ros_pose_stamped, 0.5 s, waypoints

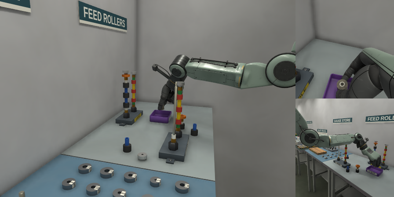R 560 -512 70, 37 -20 -91, -49 -87 -1, 12, tips 19 33 148, 21 75 150, 9 54 76, -13 51 67. Base. Camera 724 454 338, -9 -97 -23, -100 9 2
pose: {position: {x: 0.5605, y: -0.5117, z: 0.0702}, orientation: {x: 0.944, y: -0.250, z: 0.210, w: 0.050}}
gripper: {position: 0.0121}
thumb: {thumb_x: 0.0193, thumb_y: 0.0335, thumb_z: 0.1483}
index: {index_x: 0.0208, index_y: 0.0753, index_z: 0.1500}
middle: {middle_x: 0.0086, middle_y: 0.0541, middle_z: 0.0759}
ring: {ring_x: -0.0135, ring_y: 0.0514, ring_z: 0.0670}
base: {forward: 0.0000, left: 0.0000, turn_left: 0.000}

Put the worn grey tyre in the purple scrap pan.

pose: {position: {x: 0.5598, y: -0.5137, z: 0.0659}, orientation: {x: 0.944, y: -0.250, z: 0.210, w: 0.055}}
gripper: {position: 0.0000}
thumb: {thumb_x: 0.0203, thumb_y: 0.0432, thumb_z: 0.1460}
index: {index_x: 0.0219, index_y: 0.0646, index_z: 0.1470}
middle: {middle_x: 0.0086, middle_y: 0.0534, middle_z: 0.0757}
ring: {ring_x: -0.0135, ring_y: 0.0505, ring_z: 0.0676}
base: {forward: -0.0001, left: 0.0000, turn_left: -0.001}
